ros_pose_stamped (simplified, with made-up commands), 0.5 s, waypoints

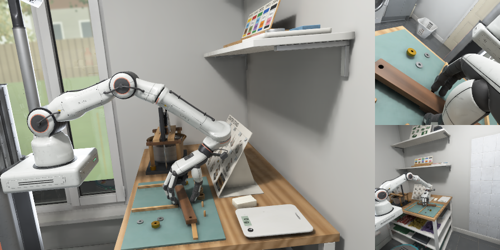R 581 -121 37, -14 -2 -99, -98 -14 14, 51, tips 22 31 177, 33 103 178, 9 103 178, -14 57 94, -30 55 85. Base. Camera 589 -1141 554, 3 98 -21, 100 -5 -8
pose: {position: {x: 0.5809, y: -0.1209, z: 0.0368}, orientation: {x: 0.754, y: -0.653, z: -0.046, w: 0.053}}
gripper: {position: 0.0507}
thumb: {thumb_x: 0.0216, thumb_y: 0.0310, thumb_z: 0.1768}
index: {index_x: 0.0334, index_y: 0.1027, index_z: 0.1778}
middle: {middle_x: 0.0087, middle_y: 0.1033, middle_z: 0.1778}
ring: {ring_x: -0.0140, ring_y: 0.0571, ring_z: 0.0937}
little: {little_x: -0.0305, little_y: 0.0554, little_z: 0.0846}
base: {forward: 0.0000, left: 0.0000, turn_left: 0.000}

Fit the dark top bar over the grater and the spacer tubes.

pose: {position: {x: 0.5808, y: -0.1210, z: 0.0346}, orientation: {x: 0.757, y: -0.649, z: -0.047, w: 0.051}}
gripper: {position: 0.0408}
thumb: {thumb_x: 0.0216, thumb_y: 0.0361, thumb_z: 0.1769}
index: {index_x: 0.0333, index_y: 0.0980, index_z: 0.1779}
middle: {middle_x: 0.0087, middle_y: 0.0984, middle_z: 0.1779}
ring: {ring_x: -0.0139, ring_y: 0.0574, ring_z: 0.0935}
little: {little_x: -0.0298, little_y: 0.0554, little_z: 0.0846}
base: {forward: -0.0003, left: 0.0005, turn_left: 0.000}
